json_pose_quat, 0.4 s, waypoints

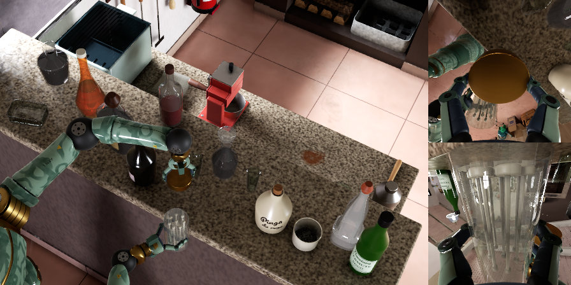R 459 199 108, 84 55 -4, -55 84 -2, 59, tips 0 -32 96, 0 37 96. L 458 324 192, -1 0 -100, 98 22 -1, 64, tips 0 37 97, 0 -37 97. Camera 502 -579 1630, 3 58 -81, 100 -1 3
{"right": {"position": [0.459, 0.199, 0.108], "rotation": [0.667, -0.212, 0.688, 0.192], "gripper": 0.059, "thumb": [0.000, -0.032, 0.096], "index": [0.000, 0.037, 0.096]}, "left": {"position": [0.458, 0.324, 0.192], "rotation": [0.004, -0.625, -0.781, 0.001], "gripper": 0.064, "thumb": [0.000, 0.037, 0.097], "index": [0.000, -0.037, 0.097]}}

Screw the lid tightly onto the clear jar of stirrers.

{"right": {"position": [0.459, 0.198, 0.109], "gripper": 0.044, "thumb": [0.000, 0.007, 0.081], "index": [0.000, -0.022, 0.056]}, "left": {"position": [0.470, 0.272, 0.222], "rotation": [0.003, -0.431, -0.902, 0.000], "gripper": 0.049, "thumb": [0.000, -0.008, 0.080], "index": [0.000, 0.022, 0.059]}}
